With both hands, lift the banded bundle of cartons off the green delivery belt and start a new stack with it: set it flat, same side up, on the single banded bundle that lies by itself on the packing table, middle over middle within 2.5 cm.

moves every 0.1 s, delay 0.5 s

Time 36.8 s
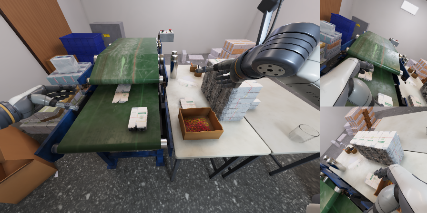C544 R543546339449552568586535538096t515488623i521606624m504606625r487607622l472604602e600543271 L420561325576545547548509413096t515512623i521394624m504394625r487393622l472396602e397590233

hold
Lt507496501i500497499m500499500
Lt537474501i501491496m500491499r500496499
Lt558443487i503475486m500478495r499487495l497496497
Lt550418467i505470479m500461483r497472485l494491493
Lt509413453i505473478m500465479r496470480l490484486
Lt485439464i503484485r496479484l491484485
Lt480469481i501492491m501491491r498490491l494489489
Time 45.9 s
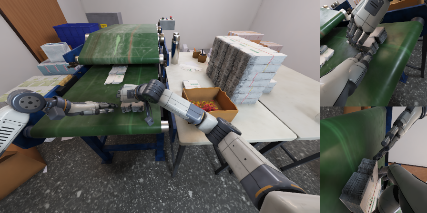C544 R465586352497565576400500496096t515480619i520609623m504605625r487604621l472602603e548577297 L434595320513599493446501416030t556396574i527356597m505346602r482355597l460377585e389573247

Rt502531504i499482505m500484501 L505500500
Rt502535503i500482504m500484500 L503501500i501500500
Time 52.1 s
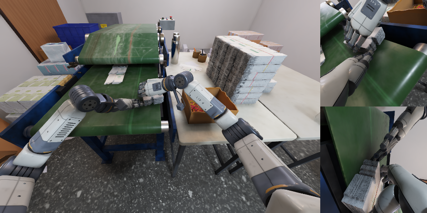C544 R486588365482566573403500476096t514485622i521613620m504604625r487598622l472599605e562575294 L466596328514599495465500406029t556396574i526359600m505346602r482355597l460377585e404581269

R498501500 L501500500i502496495
R499499500t503538504m500477499 L504498501i503496495
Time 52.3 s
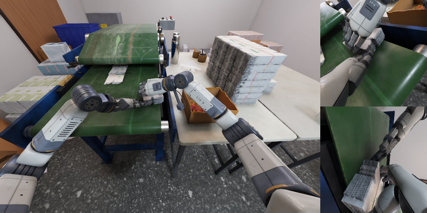C544 R486587365482566573403500476096t515488622i521609622m504603625r487601622l472600604e562575294 L467596328514599495466500406029t556396574i525359600m505346602r482355597l460377585e405581270

R500494501i500481505m500480499 L506493502i503496494
R501485501 L506485502
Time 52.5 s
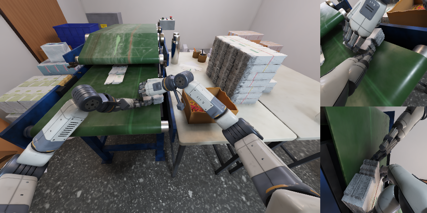C544 R487587365482566573403500476096t514491623i521607622m504604625r487601622l472600604e562575294 L467596328514599495466500406029t556396574i525359601m505346602r482355597l460377585e405581270

R501477501 L506478502500501499500i505496493
R504474502 L508475503i505496492
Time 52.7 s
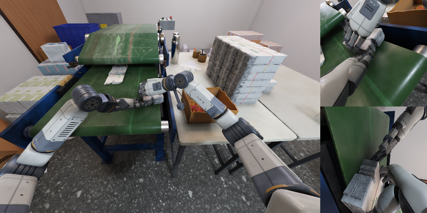C544 R486587365482566573403501476096t513488623i521608623m504602625r487597622l473597606e562575295 L467596328514599495466500406029t556396574i525359600m505346602r482355597l460377585e405581270

R505475503 L509476504i506495491
R503484501 L507485502i506495491
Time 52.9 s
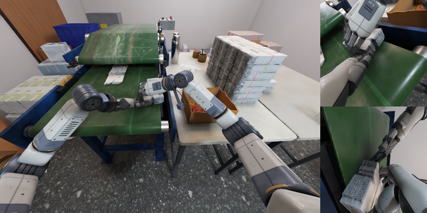C544 R487587365483567572403501476096t514486622i521606624m504601625r487596622l473595607e562575295 L468595328514599495466500406029t556396574i524359600m505346602r482355597l460377585e406581270

Rt503543505i499483505m500483500 Li507496492
R498498499 Li507496493
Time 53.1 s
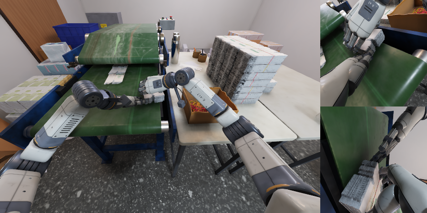C544 R487583365482567572403501476096t514486622i521606624m504600625r487596622l473595607e562574295 L468592329514599495466500406029t556396574i524359600m505346602r482355597l460377585e407580272

Li507495493
Li507496495
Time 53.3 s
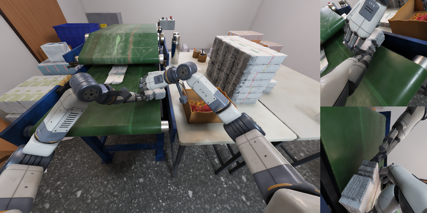C544 R489578366482567572403501476096t514485622i521606624m504600625r487596622l473595607e562571296 L470586329515599495466500406029t556396574i524359599m505346602r482355597l460377585e408578275

Li508496496
hold
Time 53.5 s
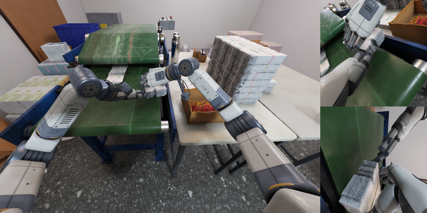C544 R490576366482567572403500476096t514485622i521606624m504600625r487596622l473595607e562569297 L471584330515599495466500406029t556396574i525358596m505346602r482355597l460377585e409576278

Li508497497
Li508497497
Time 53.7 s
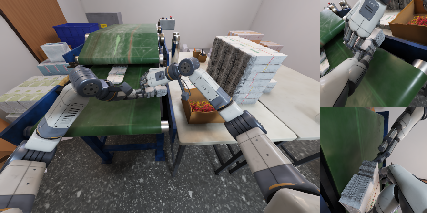C544 R490576366482567572403500476096t515485622i520609623m504600626r487596622l473595607e562569297 L471584330515599494467500406030t556396574i525357594m505346602r482355597l460377585e410576278

R498498499 L503498501i508497498
R504496502i500482505 L509497503
R512494505501501501500 L517495507501503500500i507497497
R521493508501502501500 L525494511i507498497
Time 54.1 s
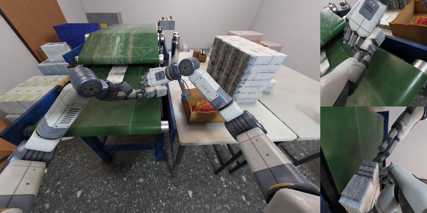C544 R490576366482567572403500476096t515485622i520608623m504599626r487596622l473595607e562569297 L471584330515599494467500406030t556396574i526357594m505346602r482355597l460377585e410576278

R528493511500503501500 L531494514500504500500i507498498
R535494514500504501500 L535495518500506500500
R539495516500505501500 L538496521501508500500i507497496
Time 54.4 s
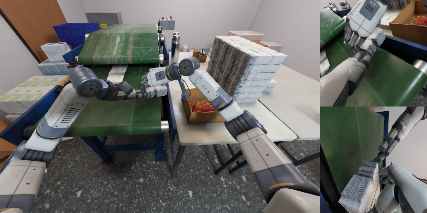C544 R490576367482567572403501475096t515484622i520608623m504599626r487596622l473595607e562569297 L471584330515599495467500406030t556396574i527357596m505346602r482355597l460377585e410576278

R539496517500507500500 L537498523501508500500i507496495
R538497518501508500500t504544505i500484504m499485499 L536499524501509499500i507497495
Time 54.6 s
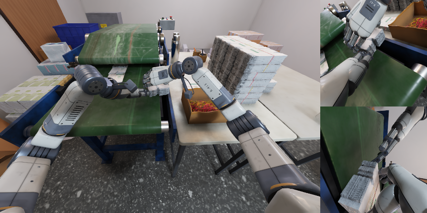C544 R494575368482566573403500476096t515484622i521608623m504599626r487596622l473595607e564568296 L475583332515599495466500406030t556396574i527357596m505346602r482355597l460377585e412576280

R538498519501508500500 L536499525501509499500i507497495
R538498520500508501500 L536500527501509500500
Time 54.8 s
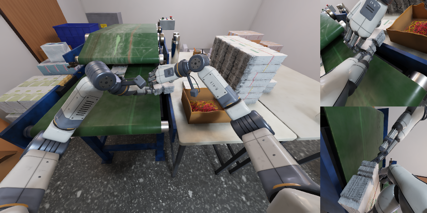C544 R501574371484567573402500478096t515484622i521608623m504599626r487596622l473595607e566568296 L481582335514599494465499406030t556396574i527357597m505346602r482355597l460377585e417575284

R537498522500507501500 L536500528501509500500
R537498523501507500500i499487504m500483499 L537501528501509499500i507497496
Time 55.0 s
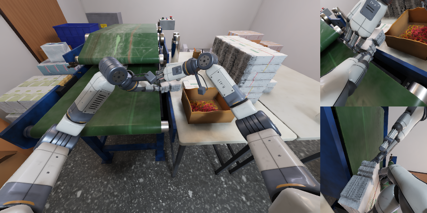C544 R511574375486567573402500482096t515484622i521608624m504599626r487596622l473595607e569567295 L489581340514599493460499408030t556396574i527357598m505346602r482355597l460377585e423573289

R535499522501506500500 L538502527501507499500
R534501522501504501500 L538503525501506500500e539473504
